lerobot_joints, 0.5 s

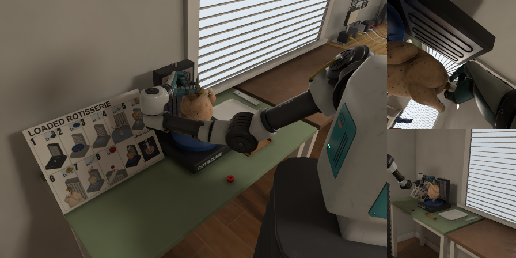R joints 36 13 55 -75 -102 4, 421 -502 1114, -83 -54 -12, 55 -84 2, 15, tips 15 25 125, 15 68 126, 6 43 73, -10 40 63, -22 40 56. Torso joints 459. Base. Camera 252 419 1609, 15 -79 -60, -98 -19 1
{"j1.pos": 36.3, "j2.pos": 13.2, "j3.pos": 55.2, "j4.pos": -75.0, "j5.pos": -102.2, "j6.pos": 4.3, "grip.pos": 16, "thumb_x.pos": 15.2, "thumb_y.pos": 25.3, "thumb_z.pos": 124.5, "index_x.pos": 15.1, "index_y.pos": 68.5, "index_z.pos": 125.6, "middle_x.pos": 6.1, "middle_y.pos": 43.1, "middle_z.pos": 73.0, "ring_x.pos": -9.9, "ring_y.pos": 40.3, "ring_z.pos": 63.0, "little_x.pos": -21.9, "little_y.pos": 39.5, "little_z.pos": 56.5, "t1.pos": 459.3, "forward.pos": 0.0, "left.pos": 0.0, "turn_left.pos": 0.0}

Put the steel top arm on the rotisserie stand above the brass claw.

{"j1.pos": 46.7, "j2.pos": 12.0, "j3.pos": 49.3, "j4.pos": -74.1, "j5.pos": -102.1, "j6.pos": 0.4, "grip.pos": 16, "thumb_x.pos": 15.0, "thumb_y.pos": 24.8, "thumb_z.pos": 124.5, "index_x.pos": 14.9, "index_y.pos": 67.7, "index_z.pos": 125.6, "middle_x.pos": 6.1, "middle_y.pos": 44.0, "middle_z.pos": 74.6, "ring_x.pos": -9.9, "ring_y.pos": 40.4, "ring_z.pos": 65.8, "little_x.pos": -20.9, "little_y.pos": 39.5, "little_z.pos": 58.5, "t1.pos": 459.3, "forward.pos": 0.0, "left.pos": 0.0, "turn_left.pos": 0.0}
